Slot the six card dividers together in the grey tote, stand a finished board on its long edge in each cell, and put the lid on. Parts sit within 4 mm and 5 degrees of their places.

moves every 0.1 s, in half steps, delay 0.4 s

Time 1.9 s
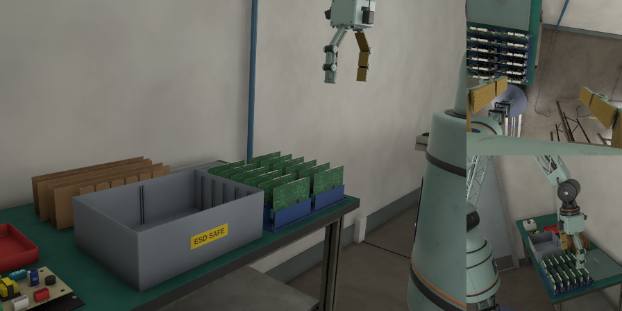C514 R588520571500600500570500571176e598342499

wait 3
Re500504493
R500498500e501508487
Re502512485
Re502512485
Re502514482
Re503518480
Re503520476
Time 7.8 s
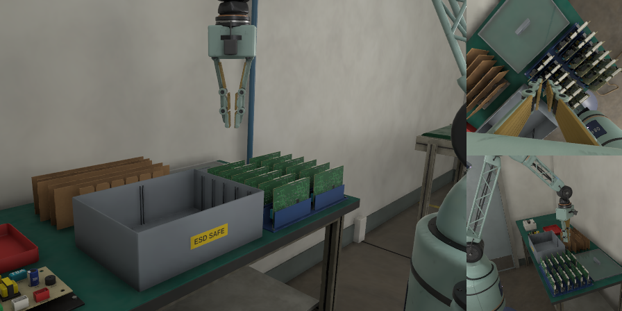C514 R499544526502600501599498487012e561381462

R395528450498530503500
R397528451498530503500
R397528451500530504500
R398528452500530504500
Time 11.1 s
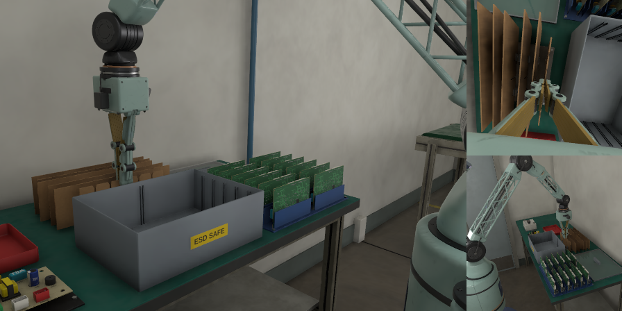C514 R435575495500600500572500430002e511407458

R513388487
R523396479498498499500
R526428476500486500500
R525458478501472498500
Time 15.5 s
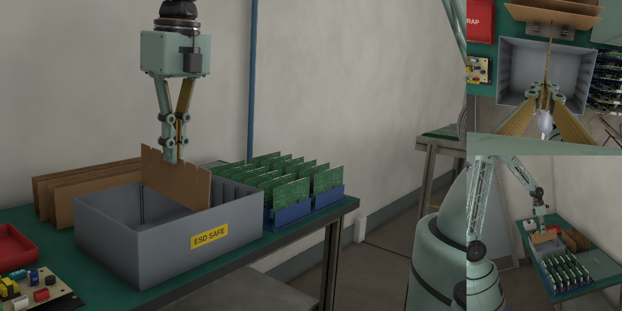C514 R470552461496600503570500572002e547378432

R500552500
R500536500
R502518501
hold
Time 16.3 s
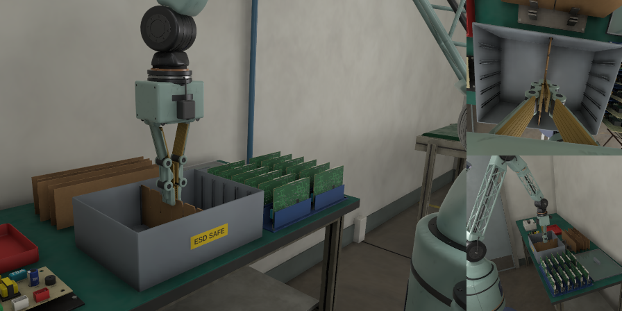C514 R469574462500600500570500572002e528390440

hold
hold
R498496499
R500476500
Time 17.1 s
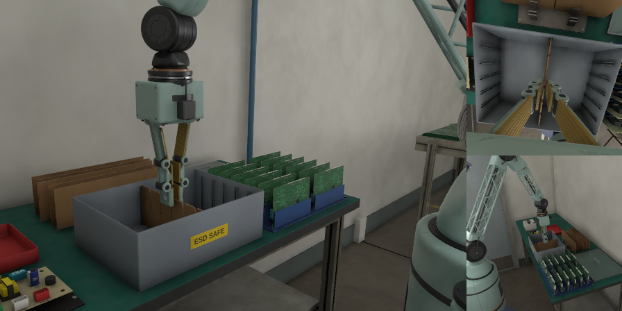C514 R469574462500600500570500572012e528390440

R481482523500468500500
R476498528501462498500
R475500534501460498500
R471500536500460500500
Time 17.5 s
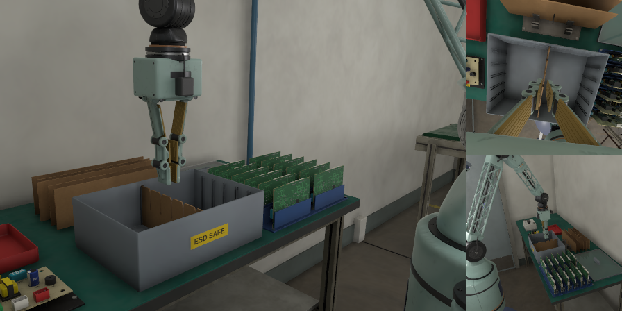C514 R467562465499600500567500575012e536385438

R471500539500462500500
R470500538500462500500
R470502538502462501500
R470502538502462501500
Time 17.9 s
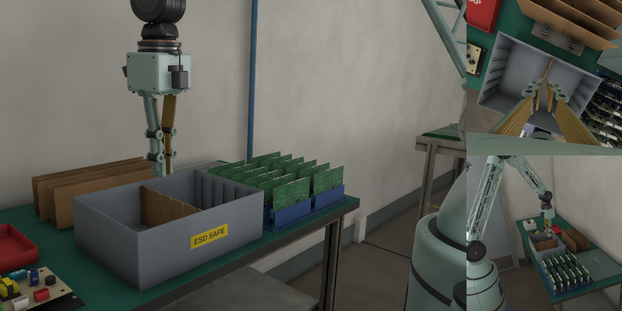C514 R462561471500600500544500590012e534386440

R470498538502462501500
R470500538502462501500
R473502537502462501500
R470500538501462503500
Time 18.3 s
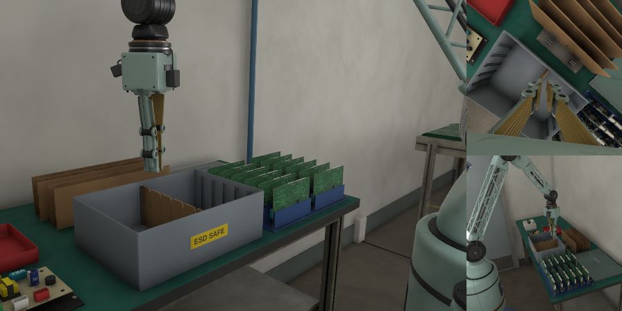C514 R456561479501600499517500598012e530390445

R470500538501462503500
R471500539502462501500
R470500538502462501500
R470500538502462501500
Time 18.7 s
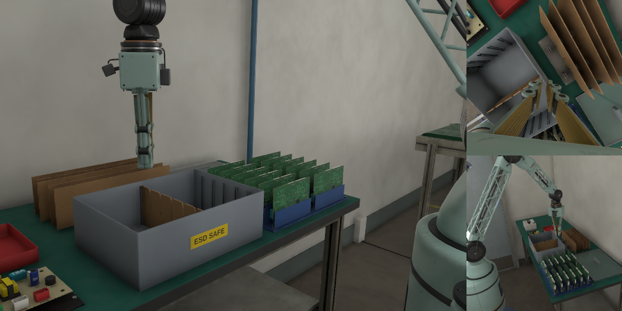C514 R450561486501600500489501599012e526393449

R470502538502460501500
R470502538502462501500
R473500537501462503500
R477502530501462503500
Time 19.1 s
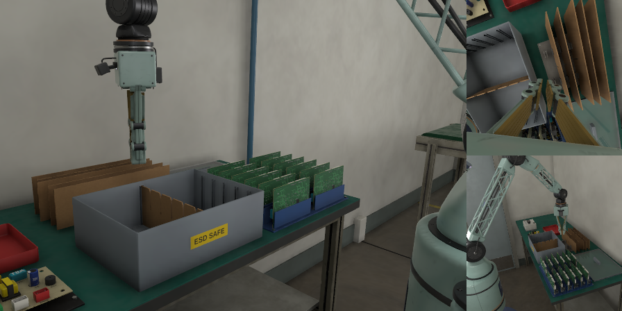C514 R444560494501600499462501593012e522397454

R484504523502466501500
R485518517502478501500
R487532518
R491526511
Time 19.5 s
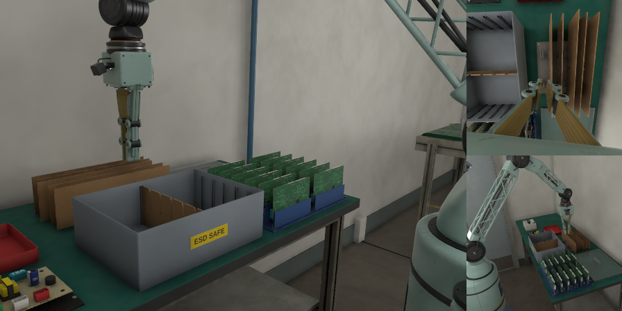C514 R438561502501600499438501578012e518402458

hold
hold
hold
R499514502
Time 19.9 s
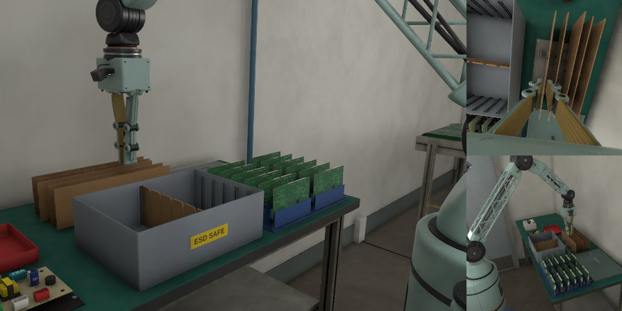C514 R435565506501600499428501569012e515406461

R501526503502502501500
R501534503
R503532499
R500528500
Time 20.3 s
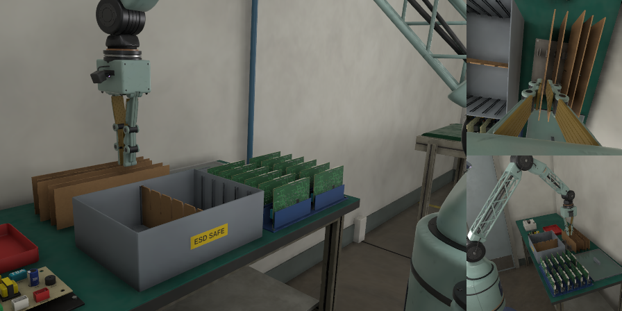C514 R435565506500600500428500569012e515406462

R500524500
R500512500
hold
hold
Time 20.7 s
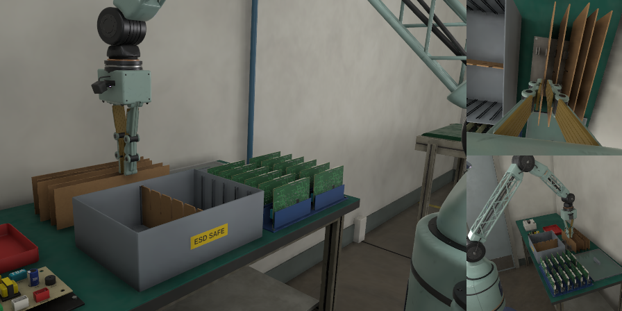C514 R435572506500600500429500570012e512409463

R500500500500500500488
hold
hold
hold
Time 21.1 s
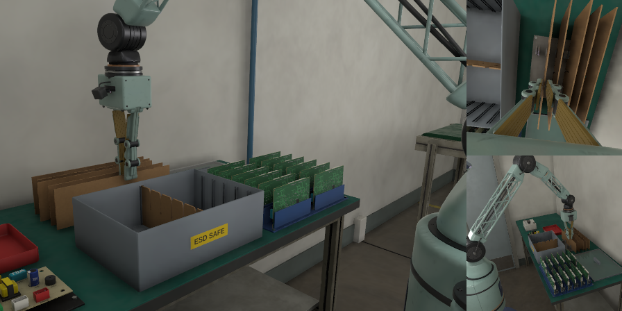C514 R435574506500600500429500570012e511410464

hold
hold
hold
hold
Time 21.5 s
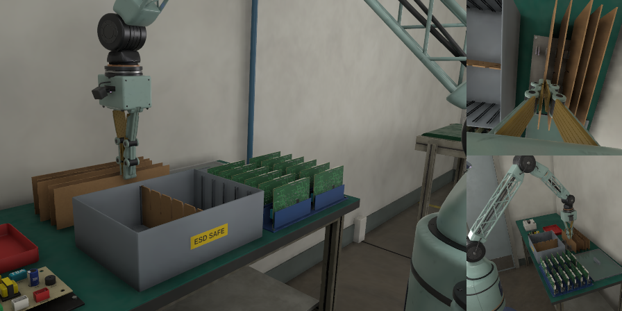C514 R435574506500600500429500570002e511410464

R500478500
R500450500
R501416498
R502400497
R512392488
R524398477
R545418457498500499500
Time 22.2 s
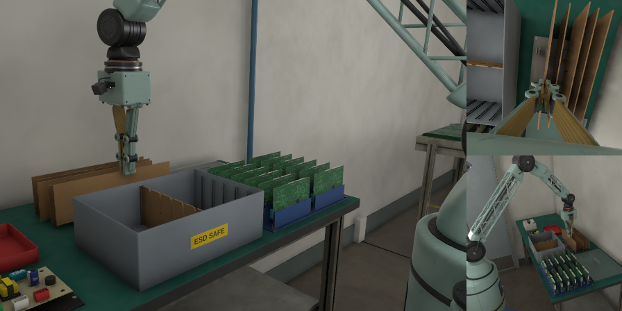C514 R435570506500600500429500570001e513408463

R563442440497500501500
R576468427
R580488423
R581500421497498498500
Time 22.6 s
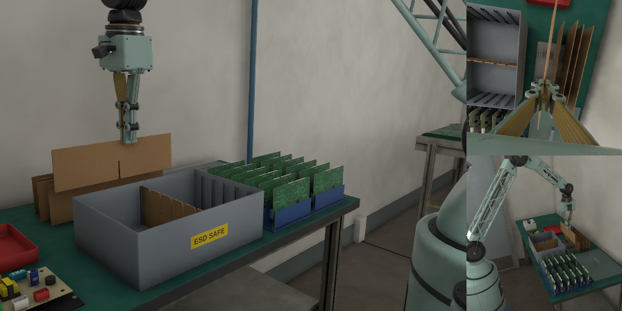C514 R437549504499600501429499570001e523398456

R583500422
R582500419494500499500
R582500419
R583500422
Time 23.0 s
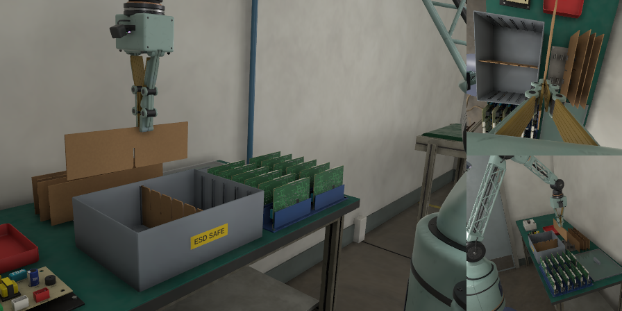C514 R451541490497600501429497570001e538386446

R583500422495500497500
R577502425
R553502448
R525500475
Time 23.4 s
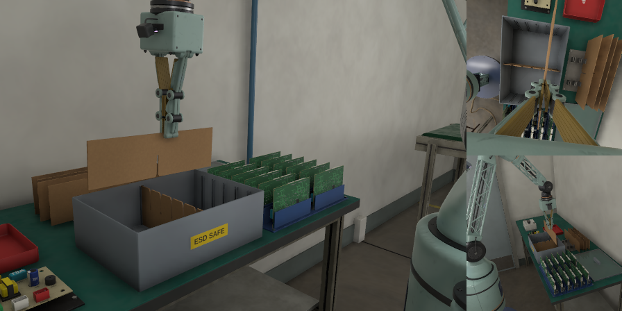C514 R468541474496600500429497570001e551377436

hold
R499502502497500498500
hold
hold
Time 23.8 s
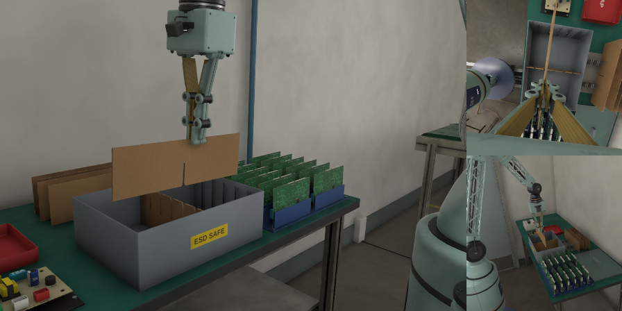C514 R483541460495600500429497570001e564372428

B499500500
B492500500
B480500500
B473500500
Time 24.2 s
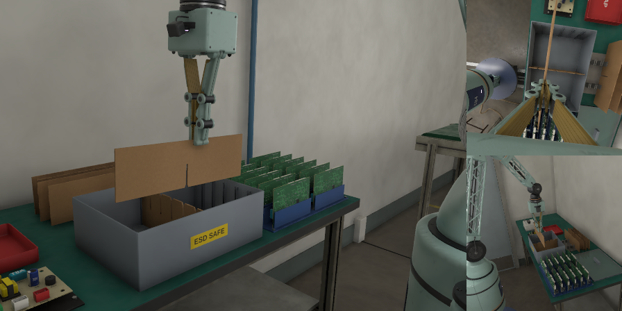C514 R484541459497600497429500570001e563372429

B477500500
hold
hold
hold
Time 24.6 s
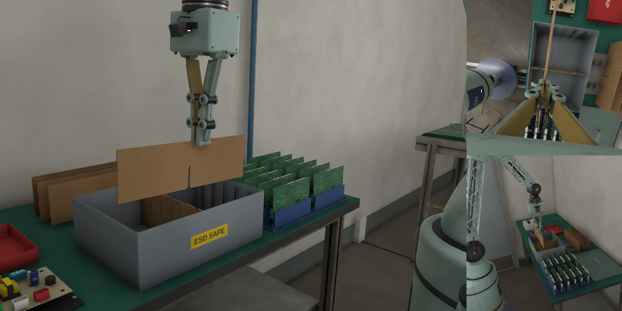C514 R486541457498600497429500570001e565372427

R495508504 B499500500
R493514507
R493518507
R494514506
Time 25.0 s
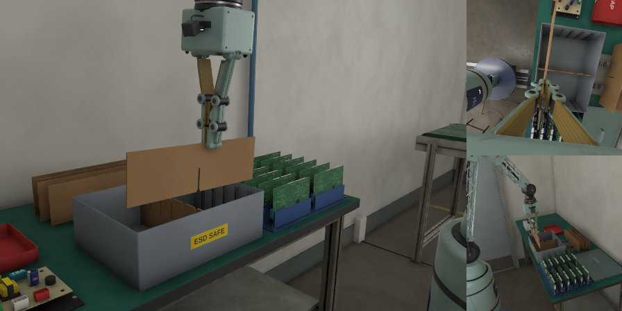C514 R491541453496600498429499570001e570372422

R495510504
hold
R500500500499500502500
hold
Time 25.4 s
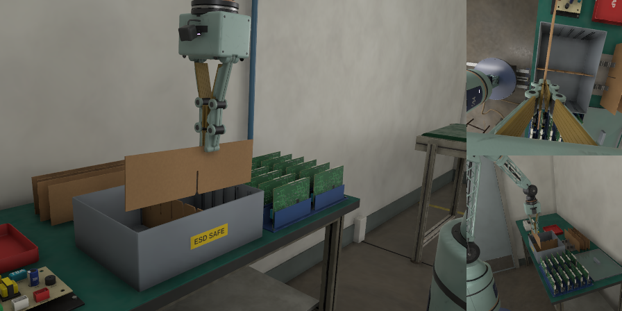C514 R490543454497600498429500570001e567373423

hold
R500508500498498499500
R502518501
R503522502
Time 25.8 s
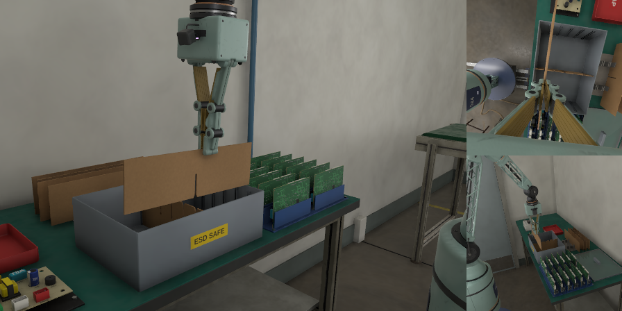C514 R489544454497600497429500570001e566374424

R507518504
R504518505
R501524503503500499500
R497534498505500496500
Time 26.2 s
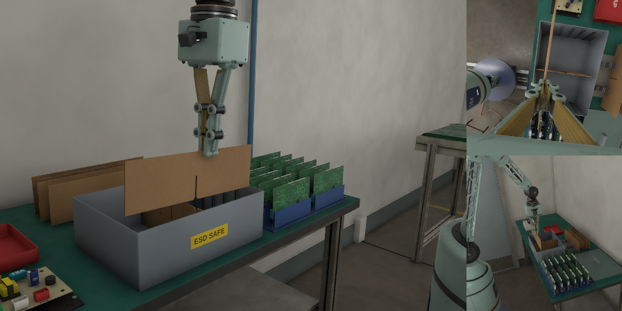C514 R489546454497600496428500569001e565374425

R497546493506500494500
R496562495505500496500
R498572496503500499500
R499572497
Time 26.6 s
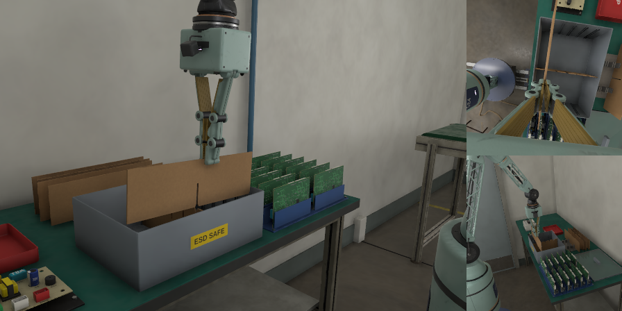C514 R490550455496600496428500569001e562375427

R498568499
R500554500
R501538498
R501516498
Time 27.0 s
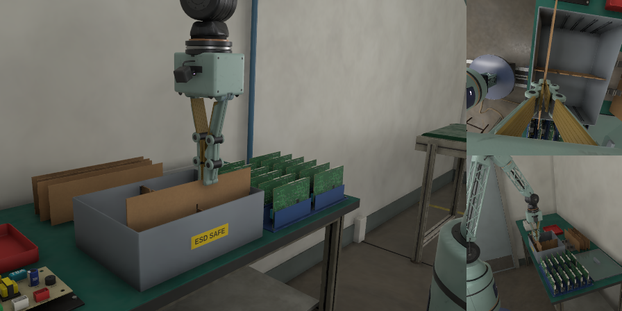C514 R489562454500600499428501569001e551380429

hold
hold
hold
R500500500500500500510
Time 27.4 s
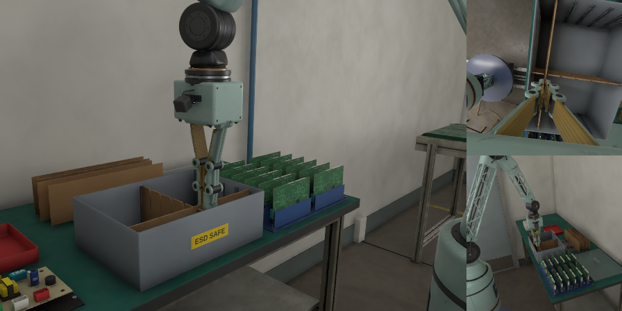C514 R489574454500600500428500569001e542386432

R500500500500500500506
hold
hold
R500490500
